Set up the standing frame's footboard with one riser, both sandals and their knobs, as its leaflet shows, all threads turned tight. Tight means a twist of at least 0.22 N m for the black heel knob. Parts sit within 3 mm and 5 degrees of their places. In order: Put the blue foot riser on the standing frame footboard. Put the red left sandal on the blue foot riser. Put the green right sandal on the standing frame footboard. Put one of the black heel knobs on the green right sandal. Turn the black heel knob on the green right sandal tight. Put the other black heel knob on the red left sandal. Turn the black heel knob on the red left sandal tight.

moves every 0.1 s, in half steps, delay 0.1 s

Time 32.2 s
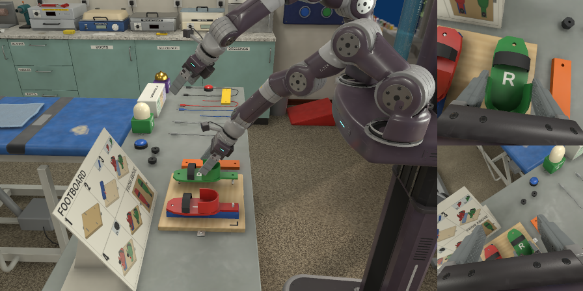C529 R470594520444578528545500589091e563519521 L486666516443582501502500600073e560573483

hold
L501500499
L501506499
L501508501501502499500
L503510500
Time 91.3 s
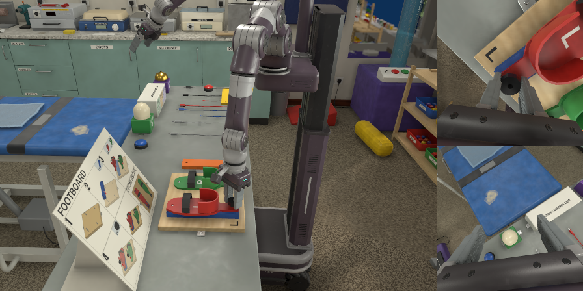C529 R412593644444578527544500590091e505519646 L513675475500600499434501576032e522554502

hold
L501502501499506501500
L501502501499534501500
L501502501500566500500
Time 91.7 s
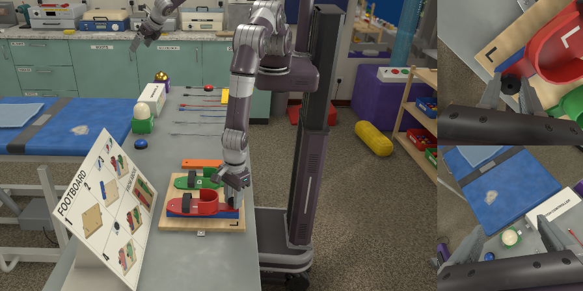C529 R412594644444578527544500590091e505519646 L513675475500600499437501578032e522554502

L501502501500594500500
L501502501500612500500
L501502501500620500500
L501502501500622500500
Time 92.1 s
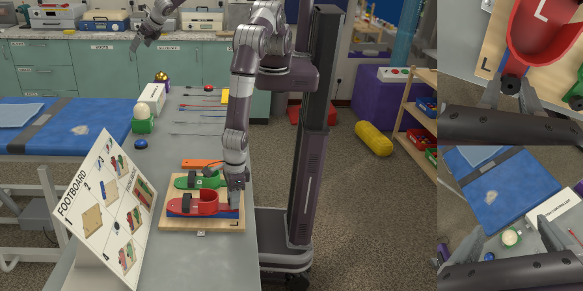C529 R412594644444578527544500590091e505519646 L513675475500600499501501600032e522554502

L501502501499622499500
L500502503499624499500
L501502501499624499500
L503502503499622499500
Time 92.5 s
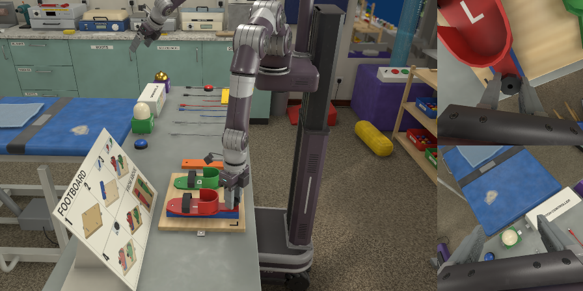C529 R412593644444578528544500590091e505519646 L513675475500600499577501564032e522554502

L503502503499622499500
L503502503499624499500
L503502503499624499500
L503502503499622499500
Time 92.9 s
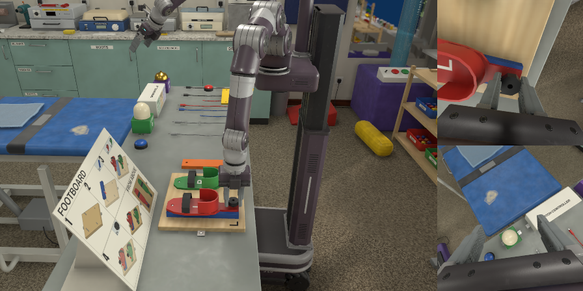C529 R412594644444578528544500590091e505519646 L512675475499600499598500482032e522554501

L503502503499622499500
L503502503499622499500
L503502503499624499500
L503502503499624499500
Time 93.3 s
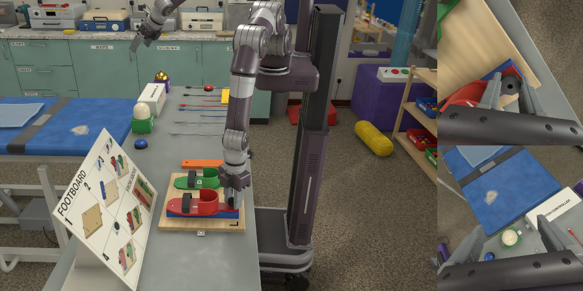C529 R412594644444578528544500590091e505519646 L512675475499600500550500413032e522554501

L503502503499624499500
L501504501499622499500
L501504501497618500500
L501504501497608500500
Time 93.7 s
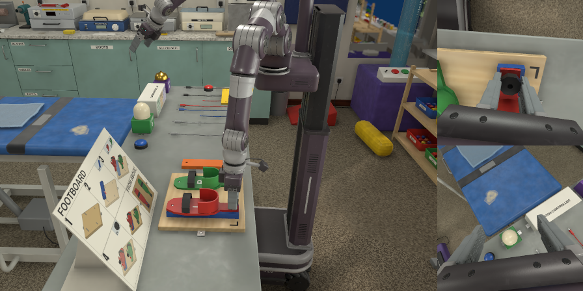C529 R412593644444578527544500590091e505519646 L512675475500600500466500406032e522554501

L501502501497580500500
L501502501497544500511
L501502501497490500500
L501500501497444500500
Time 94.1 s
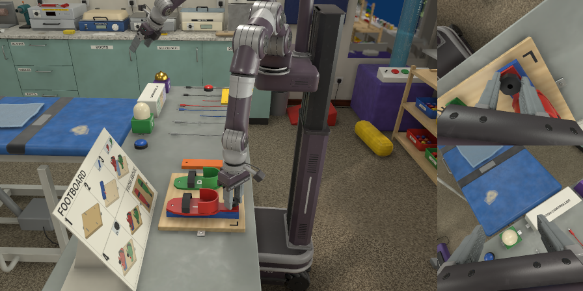C529 R412594644444578528544500590091e505519646 L512676475500600499428500431043e522554501

L503496500499408501500
L503496503499388501500
L503496503500378500500
L501496501500376500500
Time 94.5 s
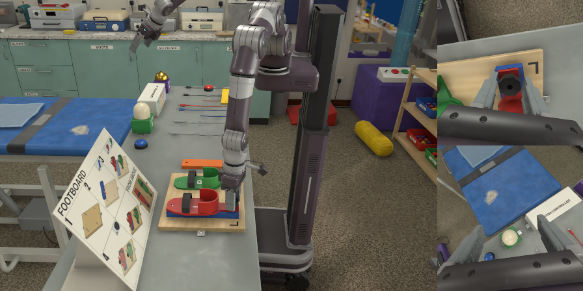C529 R412593644444578528544500590091e505519646 L513676475500600499487499401043e522554502

L501496499499378501500
L503496500499378501500
L501496501500376503500
L501498501500376503500
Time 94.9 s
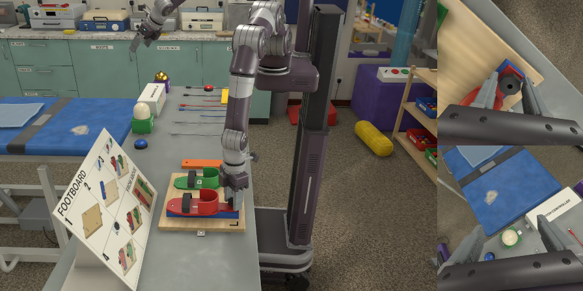C529 R412594644444578528544500590091e505519646 L513675475500600499568499427043e522554502

L501498501499378501500
L503498503500378500500
L501498501501378501500
L501498501500378503500
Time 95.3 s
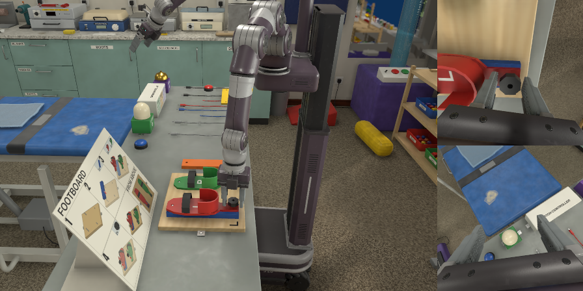C529 R412594644444578528544500590091e505519646 L513675475500600499600500506043e522554502

L503498503499378501500
L503498503500378500500
L501498501500378500500
L501498501499376501500
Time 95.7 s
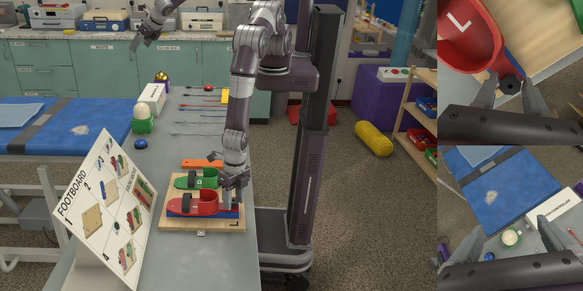C529 R412594644444578528544500590091e505519646 L513675475500600499559501581043e522554502

L503498503499376501500
L503496503499378501500
L501496501499384501500
L501498501499394501500
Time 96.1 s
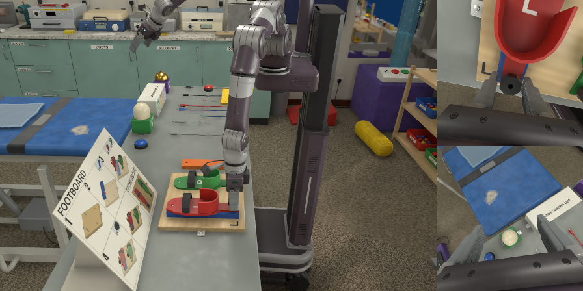C529 R412594644444578528544500590091e505519646 L513675475500600499476501597043e522554502

L501498501500420500500
L501498501500450500500
L501498501500478500500
hold
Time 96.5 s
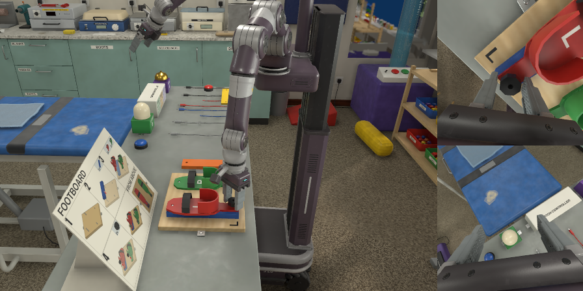C529 R412594644444578528544500590091e505519646 L513675475500600499432501573043e522554502

hold
L501498501500532500484
L501498501500566500500
L501498501500596500500
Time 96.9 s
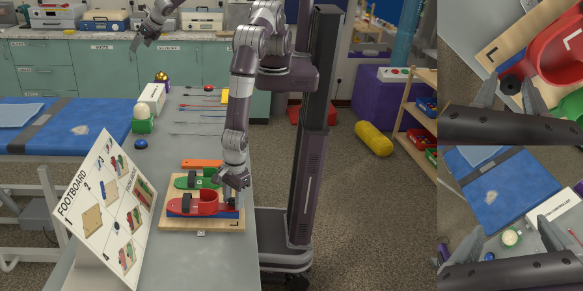C529 R412594644444578528544500590091e505519646 L513676475500600499442501582034e522554502

L503498500500612500500
L503498500500620500500
L503498500500622500500
L503498500500622500500
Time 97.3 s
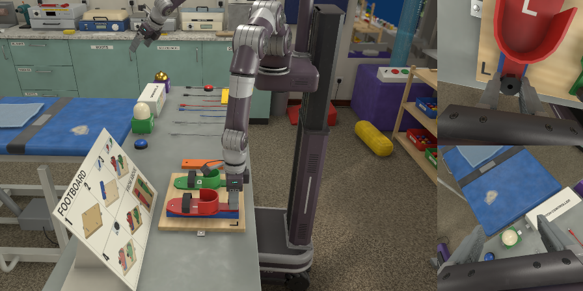C529 R412594644444578528544500590091e505519646 L512676475500600499518501598034e522554502

L503498500500622500500
L503498500500622497500
L503498500500622497500
L503498500500622497500
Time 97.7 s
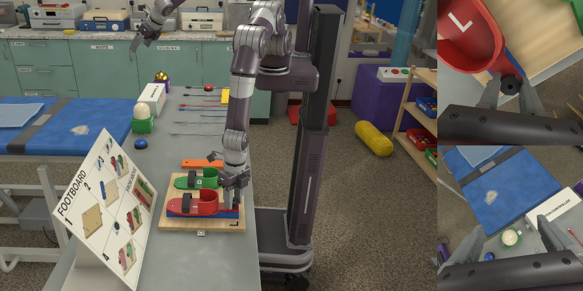C529 R412594644444578528544500590091e505519646 L512676475500600499587501549034e522554502

L503498500501622499500
L503498500501620499500
L503498500499620499500
L503498500499622499500
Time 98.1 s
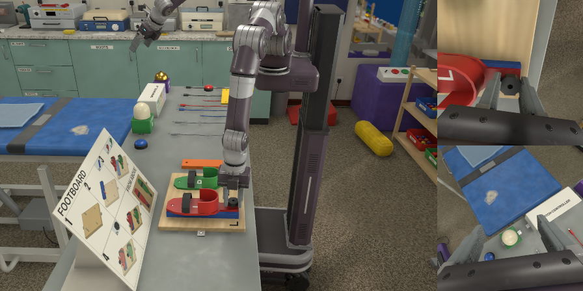C529 R412594644444578527544500590091e505519646 L513676475500600499594500466034e522554501

L503498500499622499500
L503498500499622499500
L503498500499622499500
L503498500499622499500
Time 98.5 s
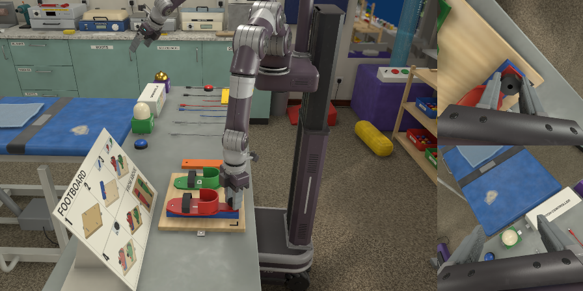C529 R412594644444578528544500590091e505519646 L512676475500600499534500406034e522554501

L503498500499622499500
L503498500499616499500
L503498500499606499500
L503498500499578499500
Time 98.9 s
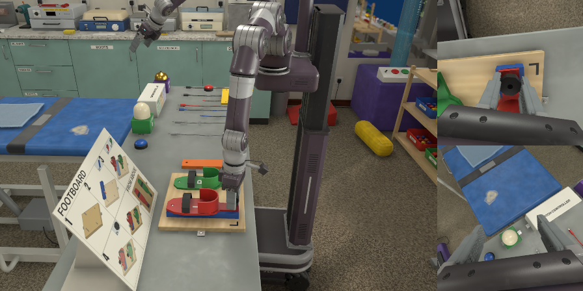C529 R412594644444578527544500590091e505519646 L513676475500600499453499412033e522554501

L503498500500544500510
L503498500500492500500
L503498500499442501500
L501496501499406501500
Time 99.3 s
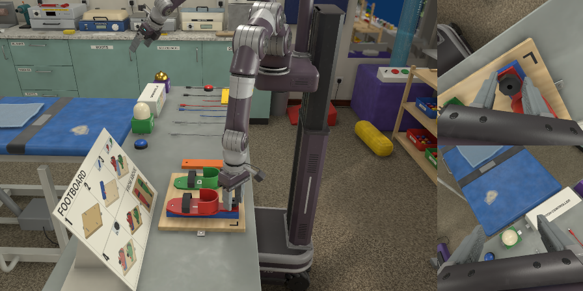C529 R412594644444578528544500590091e505519646 L513676475500600499434499425043e522554501

L502496504500386500500
L502498504500378500500
L503498503500376500500
L501498501499376501500
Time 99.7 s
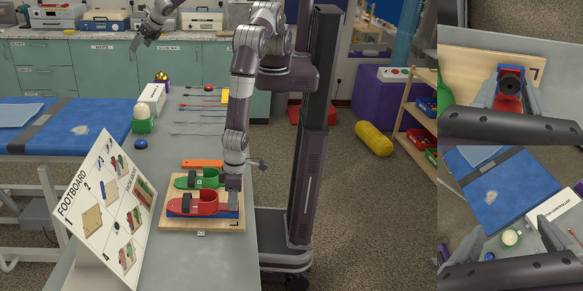C529 R412594644444578527544500590091e505519646 L513676475500600499515499401043e522554501

L501498501499376501500
L501498501501376501500
L501498501501378501500
L501498501499378501500
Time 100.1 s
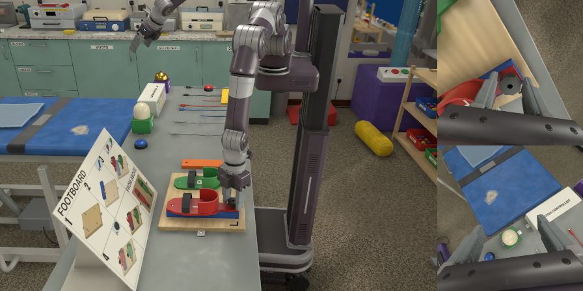C529 R412594644444578528544500590091e505519646 L513676475500600499586500449043e522554501

L503498503499378501500
L503496503499376501500
L501496501500376503500
L501498501500376503500
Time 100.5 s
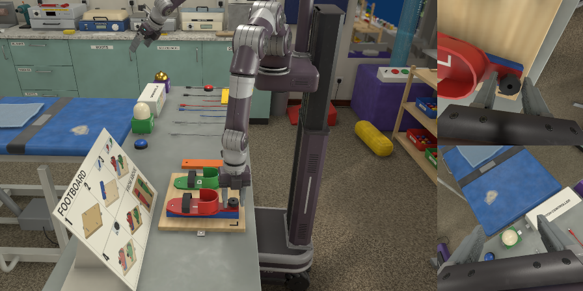C529 R412594644444578528544500590091e505519646 L513676475500600499594500534043e522554502

L501498501500376500500
L501498501500378500500
L501498501499378501500
L501498501499376501500
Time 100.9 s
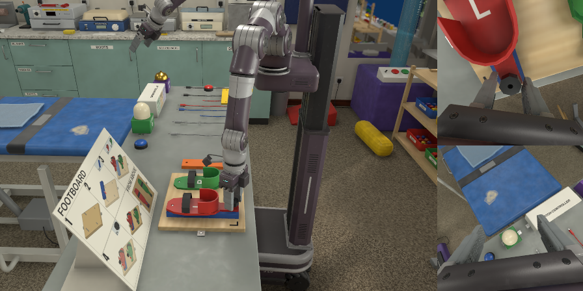C529 R412594644444578528544500590091e505519646 L513676475500600499534501594043e522554502

L501496501499378501500
L501498501499382501500
L503498503500392500500
L503498503501420501500
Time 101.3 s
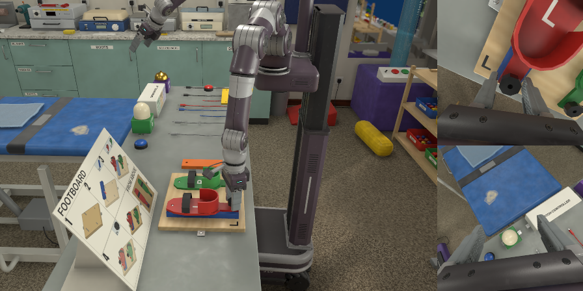C529 R412594644444578528544500590091e505519646 L512676475500600499451501587043e522554502

L501498501500452500500
L501498501500478500500
hold
hold
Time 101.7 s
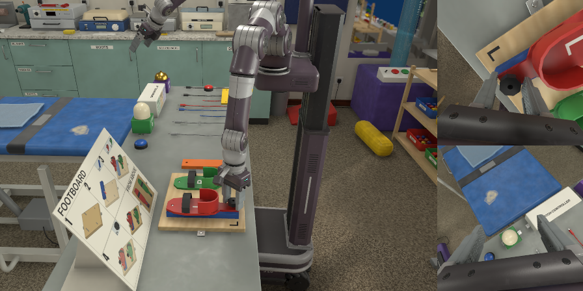C529 R412594644444578528544500590091e505519646 L512676475500600499426501567043e522554502

L503498503499500501500
hold
L503498503500518500484
L501498501500548500500
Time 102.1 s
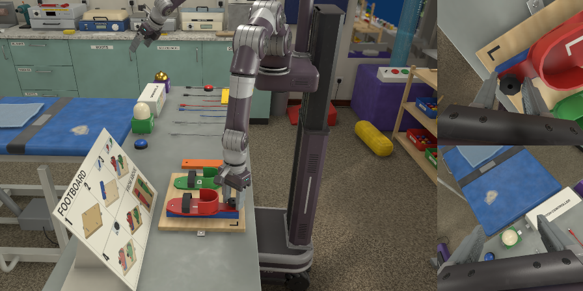C529 R412594644444578528544500590091e505519646 L513676475500600499427501568043e522554502

L501498501500580500500
L501498501500604500500
L501498501500616500500
L501498501499622499500
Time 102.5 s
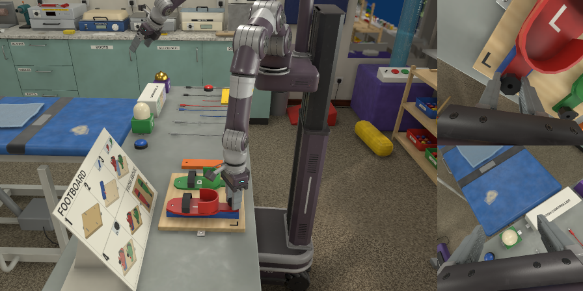C529 R412594644444578528544500590091e505519646 L513676475500600499478501598034e522554502

L501498501499622499500
L501498501501622499500
L501498501501622499500
L501498501500622500500
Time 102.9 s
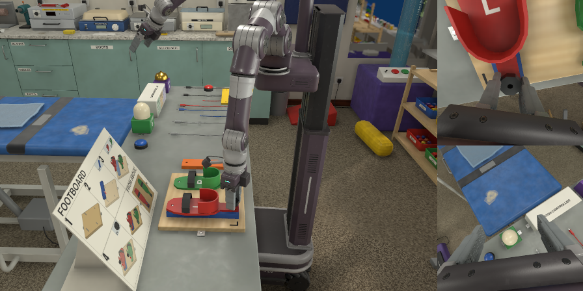C529 R412594644444578528544500590091e505519646 L513676475500600499561501579034e522554502

L501498501500622500500
L501498501500622497500
L501498501500622497500
L501498501500620497500
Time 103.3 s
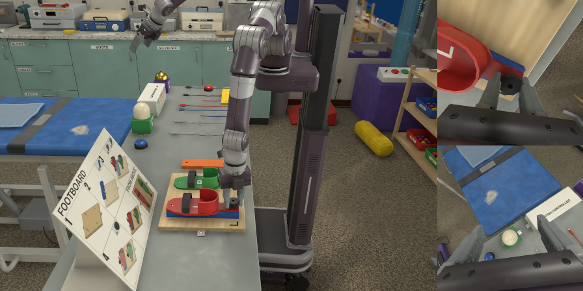C529 R412594644444578528544500590091e505519646 L513676475500600499600500504034e522554502

L503498503499620499500
L503498503499622499500
L503498503500622497500
L503498503500622497500
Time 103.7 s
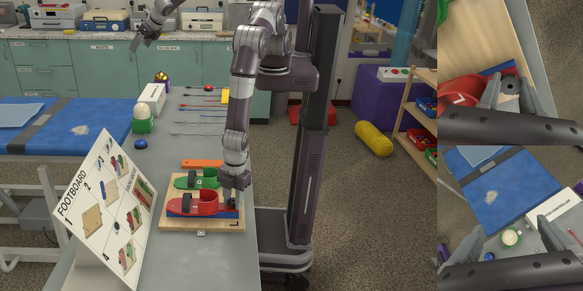C529 R412594644444578528544500590091e505519646 L512676475499600499568500427033e522554501

L503498503499622499500
L503498503500622500500
L504498501500618500500
L503498500499614499500
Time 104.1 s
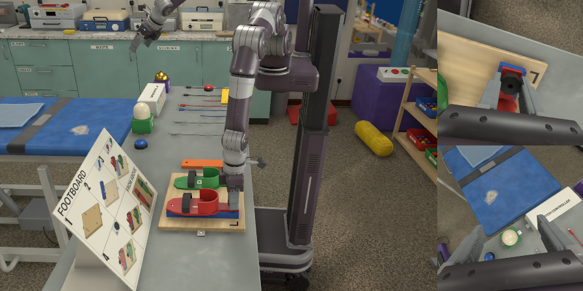C529 R412594644444578528544500590091e505519646 L512676475500600499488499401033e522554501

L503498500499594499500
L503498500500562500500
L503498500500516500510
L503498500500464500500
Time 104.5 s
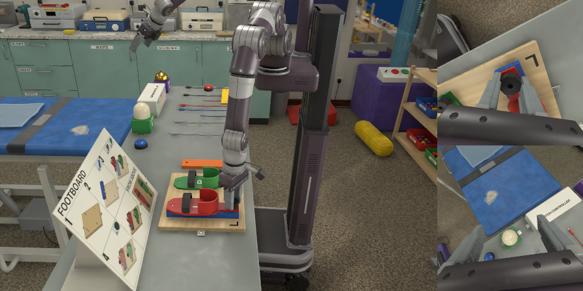C529 R412594644444578527544500590091e505519646 L512676475500600499436499423034e522554501

L501496501500420500500
L501496501500394500500
L503496503499380501500
L503498503499376501500
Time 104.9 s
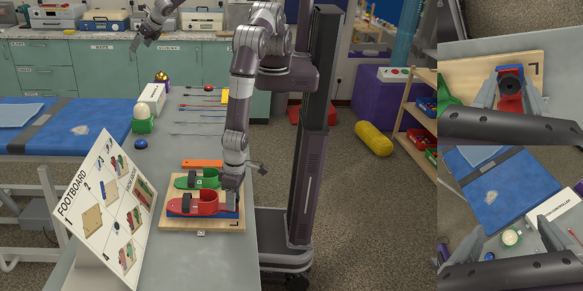C529 R412594644444578528544500590091e505519646 L513676475500600499489499401043e522554501

L501498501500374500500
L501498501501376501500
L501498501499376501500
L503498503499376501500
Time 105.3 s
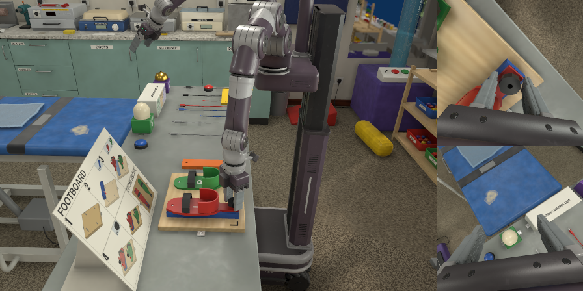C529 R412594644444578528544500590091e505519646 L513676475500600499571499429043e522554501

L503498503499374501500
L501498501500374503500
L501498501500376503500
L501498501501376501500
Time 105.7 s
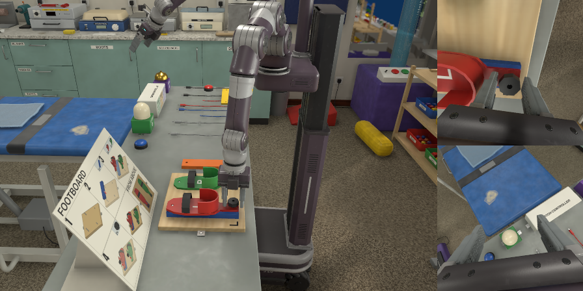C529 R412594644444578528544500590091e505519646 L513676475500600499599500511043e522554502

L501496501500376500500
L501496501500376500500
L501498501499376501500
L501498501499374501500
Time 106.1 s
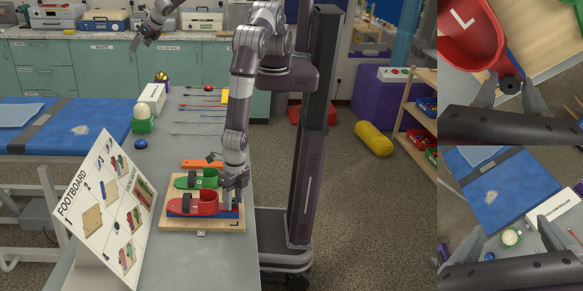C529 R412594644444578528544500590091e505519646 L513676475500600499554501584043e522554502

L503498503499374501500
L501498501499376501500
L501498501499380501500
L501498501500384500500
